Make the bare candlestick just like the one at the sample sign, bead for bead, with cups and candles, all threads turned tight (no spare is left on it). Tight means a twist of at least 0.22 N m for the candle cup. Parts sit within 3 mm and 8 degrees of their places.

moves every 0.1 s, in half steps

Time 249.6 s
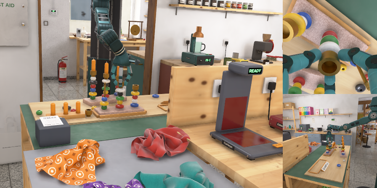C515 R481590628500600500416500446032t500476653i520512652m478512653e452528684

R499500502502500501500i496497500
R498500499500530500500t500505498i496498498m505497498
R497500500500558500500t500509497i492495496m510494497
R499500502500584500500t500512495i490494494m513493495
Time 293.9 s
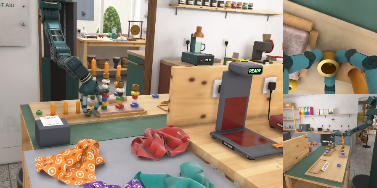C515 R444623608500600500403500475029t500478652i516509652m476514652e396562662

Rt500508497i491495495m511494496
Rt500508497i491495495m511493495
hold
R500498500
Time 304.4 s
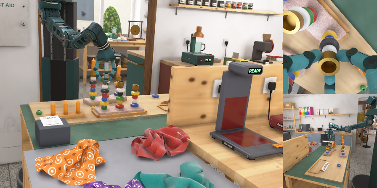C515 R461583619500600500425500434029t500477652i518510653m479512653e411542659

R500500500500514500500t500512495i486492492m515491492
R500500500500538500500m515491493
R500498500500568500500t500511496
R500500500500594500500
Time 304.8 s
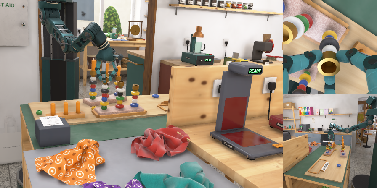C515 R461583619500600500410500456028t500477652i517510652m480512652e409548661

R500500500500610500500m514491493
R500498500500614500500i487492494m514492494
R502498501500600500500t500505498i494496497m507496497
R503498500497578500500t500499500i500500499m501500500
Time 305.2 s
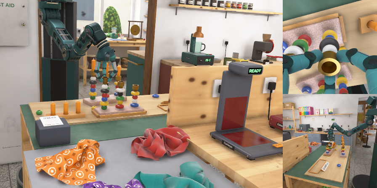C515 R461583619500600500407500538029t500477652i518510652m479512653e409560668

R503500500497548500500i501500500m499500500
R503500500500520500500t500498500i501500500m499501500
R500500500502490501500t500497500i501500500m499501500
R500500500502464501500t500497500i501501499m498501499
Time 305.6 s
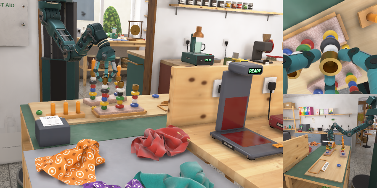C515 R461583619500600500411500545034t500475652i521512653m477513653e410561670

R500502500499434502500
R499502502500406500500m499500500
R499500502500390500500
R498498499501386498500
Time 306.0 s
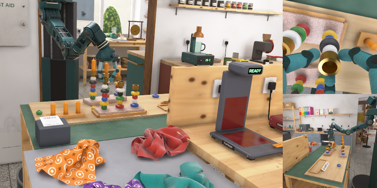C515 R461583619499600499402499479036t500473652i521512652m476514653e409555665

R500498500501398498500t500504501i497498501m505497500
R500498500501422498500
R500500500501452498500t500505500i496498500m505497499
R500500500500480500500t500502499i498499499m502499499
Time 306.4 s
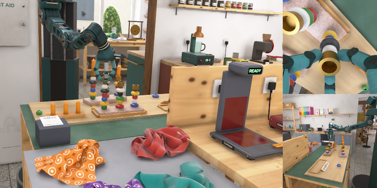C515 R461583619501600500424501435030t500477653i519511653m479512653e411543660

R500500500500510500500t500506498i493496497m507496497
R500500500500536500500t500510496i488493494m512493494
R498500499500566500500t500512495i485492493m515491493
R498500499499594502500
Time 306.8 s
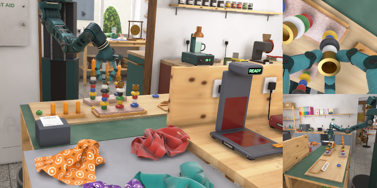C515 R461583619500600500407500463028t500478653i518510652m480512652e409548661

R500498500500610500500
R500498500500616500500t500510496i487493494
R500498500498602499500t500505498i494497497m507496497
R502498501498578499500t500499500i499500500m501500500
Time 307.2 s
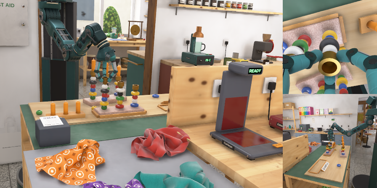C515 R461583619500600500407500538029t500478652i518511652m479512653e409560668

R502498501500548500500i501500500m499500500
R502500501500520500500t500498500i501501500m499501500
R500500500499490502500t500498500i501501499m498501499
R500502500499462502500t500496500i502501499m497501499
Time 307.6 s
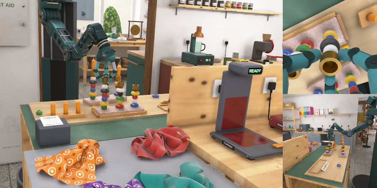C515 R461583619500600499411500545034t500475653i521512653m477513652e410561670

R500500500502432501500
R497500500502406501500m499500500
R498500499500390500500i502501500
R498500499501386498500t500501500i500500501m499500501
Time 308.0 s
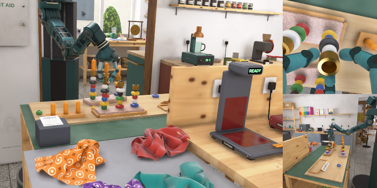C515 R461583619499600499401499488038t500473653i522513652m476514652e409555665

R502500501501400498500t500505500i496498501m503498501
R502498501501422498500t500505500i496498500m504498500
R502500501501452498500t500505500i495497500m505497500
R500498500501480498500t500501500i499499500m505497500
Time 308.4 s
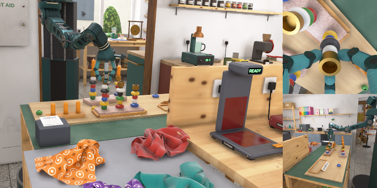C515 R462583619500600500424500435031t500477653i520512653m478512653e411543660

R498500499500510500500t500503499i496498499m503498499
R498500499500536500500t500507497i491495495m508495496
R498500499500568500500t500511495i486492492m513493493
R500500500500596500500i488493494m512493494
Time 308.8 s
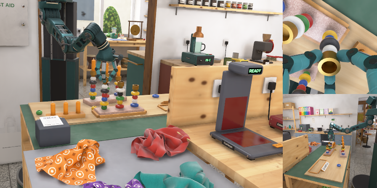C515 R461583619500600500407500464028t500478652i518511652m480512652e409549661

R500500500499610502500i488493494
R500498500500614500500t500511496m512493494
R500498500498600499500t500505498i494496497m506496497
R502498501498578499500t500499500i501500500m500500501
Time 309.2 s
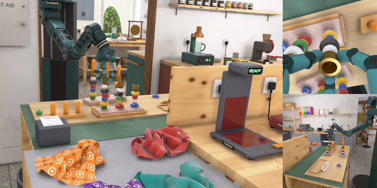C515 R461583619500600500407500538029t500478652i519511652m479512652e409560669

R502498501500548500500m499500500
R502498501500522500500t500498500i501501500m499501500
R500500500499490502500t500498500i501501500m498501499
R500502500499462502500t500497500i502501500m498501500
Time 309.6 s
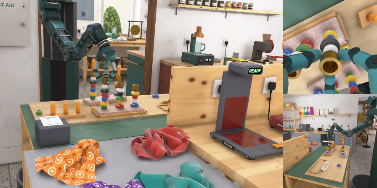C515 R461583619500600499411500545034t500475652i521512653m477513653e410561670

R498502499502432501500m498501500
R497502500502406501500
R498498499500390500500t500499500i502501500
R500500500501386498500t500501500i499499500m501499500
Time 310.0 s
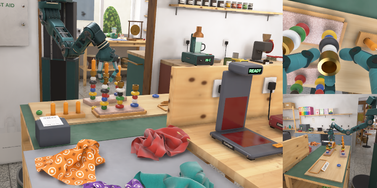C515 R461583619499600499402499478037t500473652i523513653m476514653e409555665

R502498501501400498500t500505500i495497500m505497500
R500498500501422498500
R500498500501452498500t500505500i495497500m505497500
R500500500501480498500t500502499i497498499m503499499
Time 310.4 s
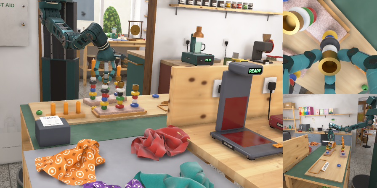C515 R461583619500600500424500435030t500477653i520511654m479512653e411543660

Rt500506497i492495496m508495496
R500500500500500500500t500510495i487492493m513493493
Rt500512495i485491492m515492492
R500498500499514502500m514492493
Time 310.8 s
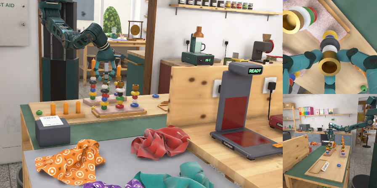C515 R461583619500600500424500435028t500478652i518511653m480511652e411542660

R500498500500536500500i486492493
R500498500500566500500
R498500499500594500500
R500500500499610502500
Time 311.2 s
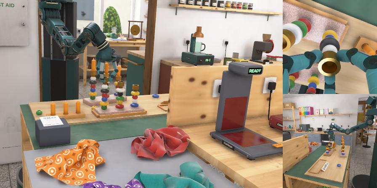C515 R461583619500600500401500483028t500478652i518511652m480511652e409552663

R500498500500616500500t500510496i487492494m513492494
R500498500498602499500t500505498i494496497m506496497
R502498501498578499500t500499500i499500500m501500500
R502498501500548500500i501500500m499500500
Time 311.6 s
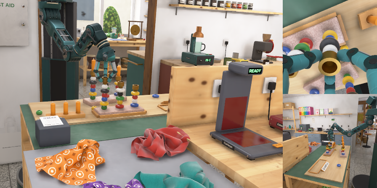C515 R461583619501600500412501547030t500477652i520511653m479512653e410561670

R502500501500520500500t500498500i501501500m499501500
R500502500499490502500t500498500i501501499m498501499
R500502500499462502500t500497500i502501499m498501499
R498500499502432501500
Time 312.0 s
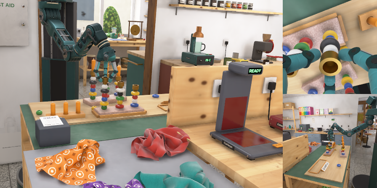C515 R461583619500600499406500535035t500474652i522513652m477513652e410561670

R498500499502406501500
R498500499500390500500i502501500
R500500500501386498500i500500501
R500498500501400498500t500505500i496498500m503498500
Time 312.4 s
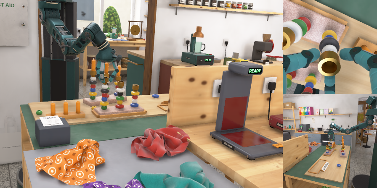C515 R461583619500600500409500459037t500473652i523513653m476514652e409551663

R500498500501422498500
R502498501501452498500t500505500i495497499m503498500
R500498500500480500500t500499500i498499500m504498500
R498500499500510500500t500503498i496498498m504498498
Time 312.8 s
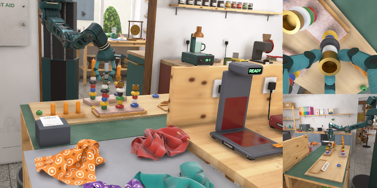C515 R461583619500600500424500435031t500476653i520511653m479512653e411542660

R500500500500536500500t500508497i491495496m509495496
R500500500500568500500t500511496i488493494m511494495
R500500500500594500500t500508497i491495496m508495496
R500500500500610500500m509495496
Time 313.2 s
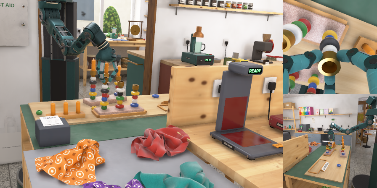C515 R461583619500600500401500483028t500478652i518511652m480512652e409552663

R499500502500614500500t500508497i490494496m510494496
R500498500498602499500t500504499i495497498m505497498
R502498501498578499500t500499500i501500500m499500500
R502498501500548500500
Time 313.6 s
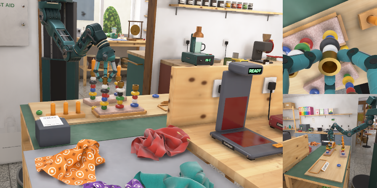C515 R461583619501600500412501547031t500477652i520511652m479512652e409561670

R502500501499520502500t500498500i501501500m499501500
R500500500499490502500t500498500i501501500m498501500
R500502500500464500500t500497500m498501500
R498500499502434501500t500498500i501501499
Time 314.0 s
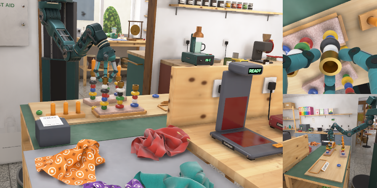C515 R461583619500600500406500535035t500474652i521512653m477513652e410561670

R498502499502406501500m500500499
R500500500500390500500i502501500m501500500
R500500500501386498500t500501500i501500500m500500501
R500498500501398498500t500505500i497498501m503498501
